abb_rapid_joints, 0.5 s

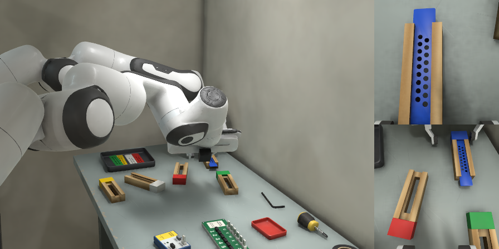R joints 45 60 -15 58 56 42 109, 734 180 101, 16 61 -78, 97 -26 0, 40. L joints -13 65 10 52 20 71 60, 833 391 24, -2 -47 -88, -97 22 -9, 80. Camera 200 -1006 596, 36 88 -30, 93 -38 1
T_ROB_R: MoveAbsJ [44.5,59.6,-14.8,58.4,56.0,41.7,108.8], vmax, fine, tool0;
T_ROB_R: g_MoveTo 40.3;
T_ROB_L: MoveAbsJ [-13.3,64.8,9.7,51.6,19.6,70.9,60.0], vmax, fine, tool0;
T_ROB_L: g_MoveTo 80.0;

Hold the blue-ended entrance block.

T_ROB_L: MoveAbsJ [-13.1,64.5,9.5,52.1,19.5,70.3,60.0], vmax, fine, tool0;
T_ROB_L: g_MoveTo 25.7;
